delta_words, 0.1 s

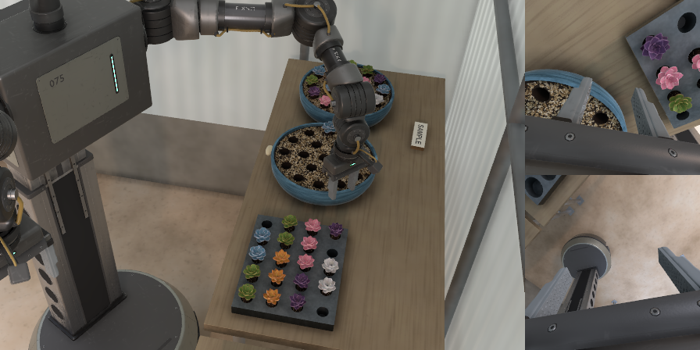R -352 804 588, 0 100 0, -64 0 -77, 110. L 224 1169 1189, 0 100 0, -83 0 -55, 51. Base. Camera 1289, 1 69 73, 100 -2 0

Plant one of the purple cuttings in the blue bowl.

R right 0 tipaway 0 L left 9 down 11 near 54 tipaway 0 B500500500
